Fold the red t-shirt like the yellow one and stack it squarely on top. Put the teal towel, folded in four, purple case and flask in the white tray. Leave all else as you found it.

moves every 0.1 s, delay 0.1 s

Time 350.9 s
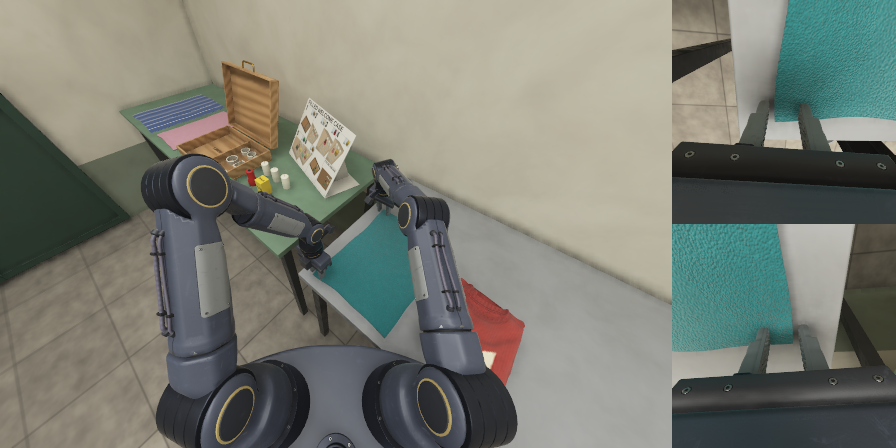C550 R552676414517598508427507568032e549595335 L484676342505600495573493432032e445556313 E500550

R501501498500500500495 L501501498500500501494
R501501497500500500490 L502501497500500501489
R502501496 L502501497
R502502496500500500485 L502501496500500500484
R502502497 L502501497
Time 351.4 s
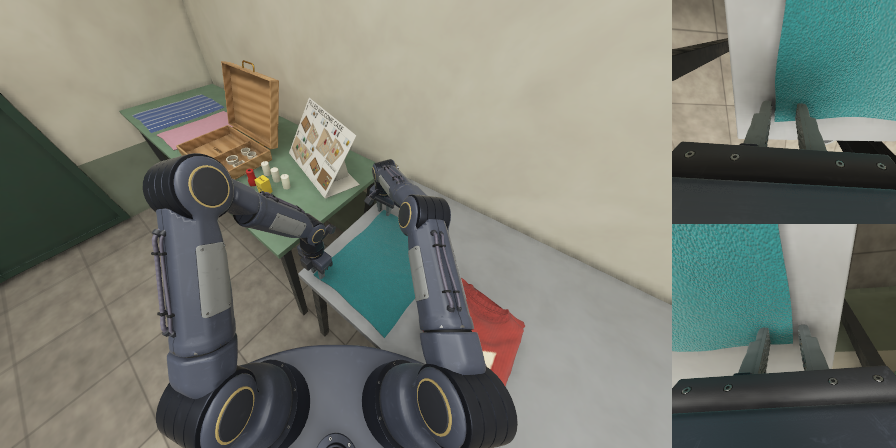C550 R552676413517598508427507568023e550594334 L485676342505600495573493432018e446555313 E500550

R502502497500500500490 L502502497500500500494
R502502496500500500490 L502502497
R502502497500500500497 L502502497500501500497
R502502497 L502502496
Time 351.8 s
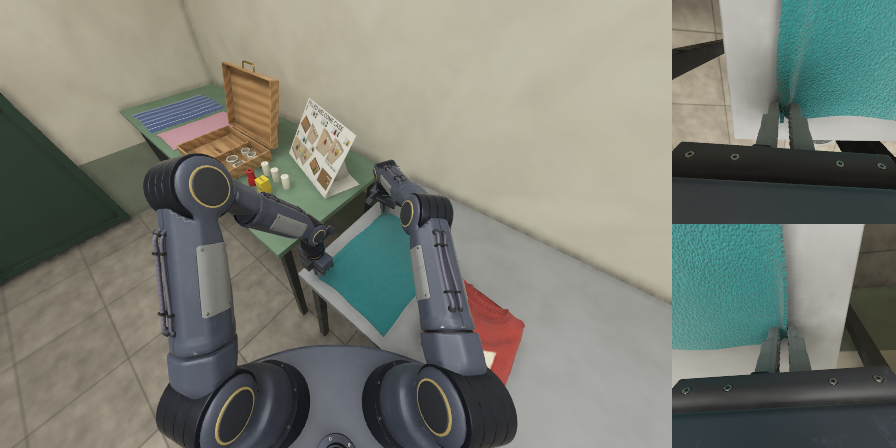C550 R553676413517598508427507568005e550593334 L486676341505600495573493433008e446555313 E500550

R503502497 L502502496
R503502496 L503501496
R503502496 L503501496
hold
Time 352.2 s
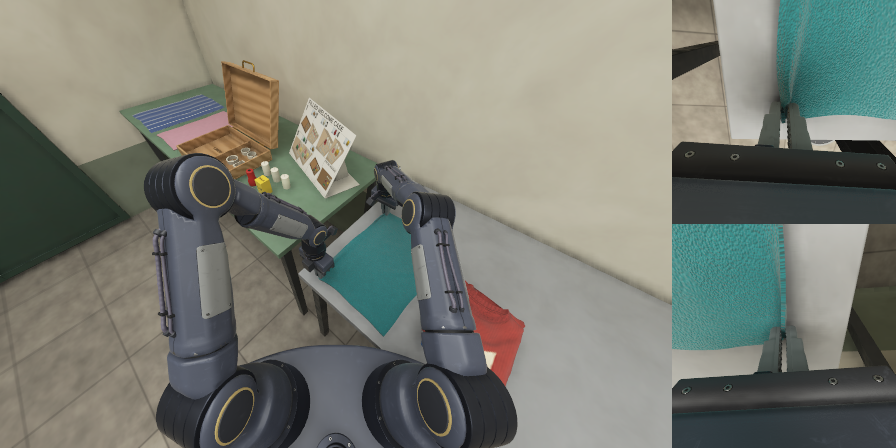C550 R554676412517598508427507568005e551591334 L487676340505600495573493432007e447555313 E500550

R502502498
R502502498500500500500
hold
R501502498
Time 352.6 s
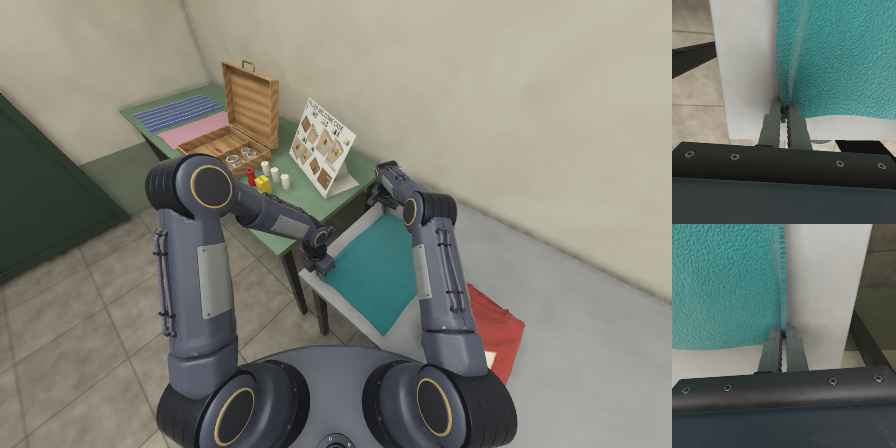C550 R554676412517598508427507568005e551591333 L487676340505600495573493432007e447555313 E500550

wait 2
R501500498 L500500498
R502497498 L500497497
R503492498 L501491496501500501500
R503487497501500501500 L502486495
R504482496 L504481494501500501495
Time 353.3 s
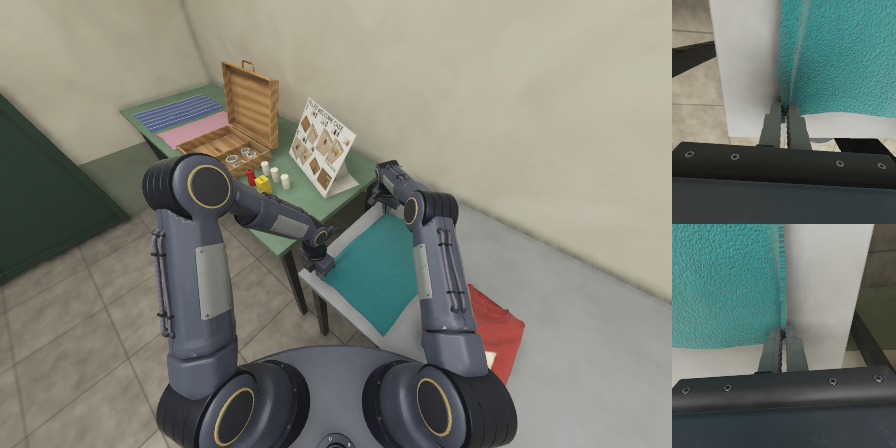C550 R555674411517598508427507568005e552588332 L487674339505600496573494432006e447553310 E500550

R506479495501500501500 L505480493
R507479494501500501500 L506479493501500501500
R508479492501500502500 L507480492501500502500
R509480490 L509481491501500502500
